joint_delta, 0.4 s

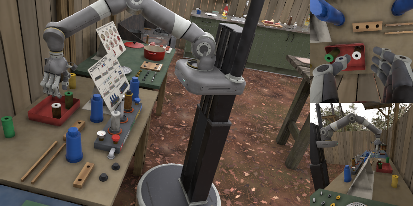R joints 20 60 29 66 -49 71 -69, 754 -63 219, 0 0 -100, 51 86 0, 62, tips 0 -43 176, 30 41 178, 0 42 178, -30 42 178. Torso joints 931. Base. Camera 607 1116 813, -25 -84 -48, -97 23 12

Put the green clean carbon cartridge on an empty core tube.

R441560494472488463513501t500500500i500499500m500500500r500500500 B500500500
